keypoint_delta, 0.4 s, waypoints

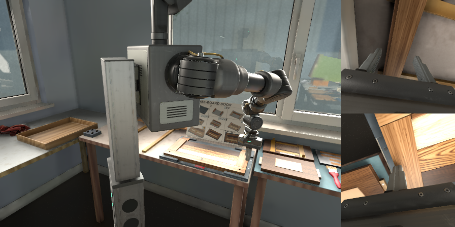R 411 548 956, 0 100 0, -84 0 54, 0. L -67 524 1516, 0 100 0, -45 0 -89, 73. Base. Camera 593, 0 30 95, 100 0 0

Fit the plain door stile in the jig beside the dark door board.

R501515500502500498495500502 L503509502499500500499500500 B500500500
